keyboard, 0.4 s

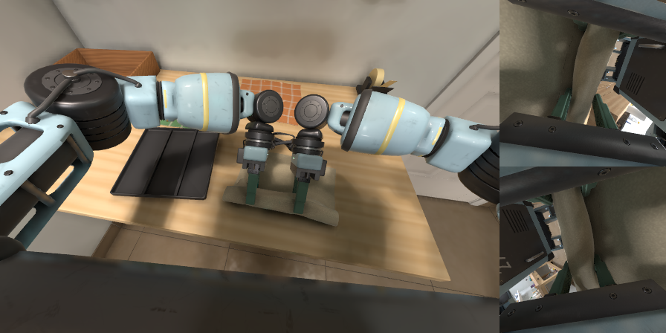R 112 395 167, -12 68 -72, 12 73 67, 38. L 5 396 189, -12 68 -72, -14 -73 -67, 39. Base. Head 5 55. Camera 428, 0 82 57, 100 0 0

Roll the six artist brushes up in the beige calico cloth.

R> d1 r1 w3 k11 j2 x4 L> w3 k11 j2 x4
